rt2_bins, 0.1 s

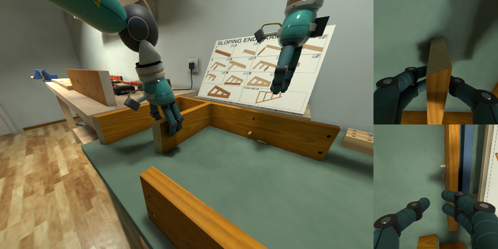R 530 -236 188, 0 0 -100, 76 -65 0, 17, tips 0 -18 146, 12 17 147, -12 17 146. L 529 54 68, 19 -15 -97, 65 76 1, 15, tips 0 17 145, 12 -15 146, -12 -15 146. Base. Head 0 25. Camera 199 0 235, 91 0 -42, 0 -100 0

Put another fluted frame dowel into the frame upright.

0 128 128 128 128 128 128 220 128 128 128 128 128 128 128 128 128 124 131 128 128 128 128 254 128 128 128 128 128 128 128 128 128 128 128 128 128 128
